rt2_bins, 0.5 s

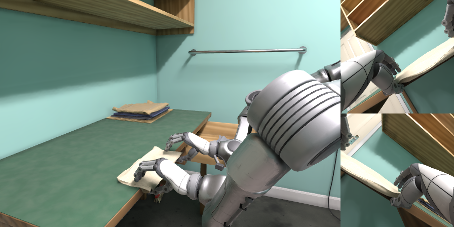R 691 197 807, 81 14 -57, 56 10 82, 37, tips 14 21 134, 25 75 136, 7 74 135, -11 76 132. L 660 410 807, 81 8 -58, -57 -6 -82, 37, tips 14 -21 134, 25 -74 135, 6 -74 135, -11 -75 131. Base. Camera 294 898 1171, 48 -84 -25, -87 -49 -1

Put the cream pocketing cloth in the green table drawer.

0 124 128 133 128 128 128 205 129 133 129 128 121 128 128 122 128 128 121 128 124 127 133 128 128 128 205 129 123 128 128 134 128 128 134 128 128 134 128 128 128 128
